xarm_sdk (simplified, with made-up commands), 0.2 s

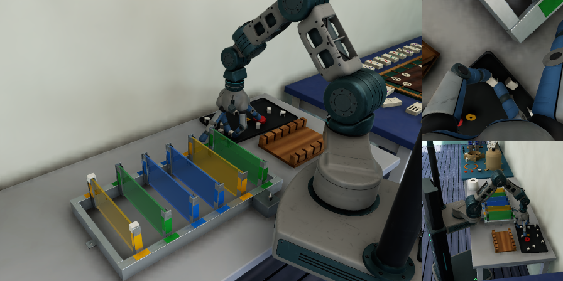R 475 -269 23, 0 1 -100, 93 -37 0, 16, tips 0 -18 156, 124 0 139, 0 16 156, -124 0 138. Base. Camera 1 741 692, 40 -74 -54, -87 -49 2
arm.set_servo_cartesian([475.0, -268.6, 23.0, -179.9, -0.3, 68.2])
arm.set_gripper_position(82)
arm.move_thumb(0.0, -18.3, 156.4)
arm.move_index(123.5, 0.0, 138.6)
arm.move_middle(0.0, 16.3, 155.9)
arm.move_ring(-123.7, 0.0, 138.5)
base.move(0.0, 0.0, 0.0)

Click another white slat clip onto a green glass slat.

arm.set_servo_cartesian([475.1, -268.6, 30.9, -179.9, -0.3, 68.2])
arm.set_gripper_position(0)
arm.move_thumb(0.0, 10.8, 137.4)
arm.move_index(116.5, 0.0, 144.6)
arm.move_middle(0.0, -24.7, 123.9)
arm.move_ring(-116.7, 0.0, 144.4)
base.move(0.3, 0.0, 0.0)
